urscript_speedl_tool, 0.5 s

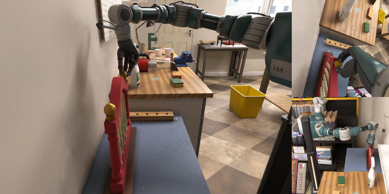R -98 203 712, -13 88 -45, 35 46 81, 22, tips 15 30 124, 24 66 125, 6 67 125, -10 43 56, -22 42 51. Base. Camera 1295, -1 41 91, 100 1 0

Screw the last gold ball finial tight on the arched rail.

speedl(in_tool([-0.001, 0.001, 0.000, 0.01, 0.02, 0.06]), a=5)
rq_move(236)
set_thumb([-0.001, -0.003, 0.003])
set_index([0.001, 0.003, 0.000])
set_middle([0.000, 0.000, 0.001])
set_ring([0.000, 0.000, 0.000])
set_little([0.000, 0.000, 0.000])
set_base([0.000, 0.000, 0.000])
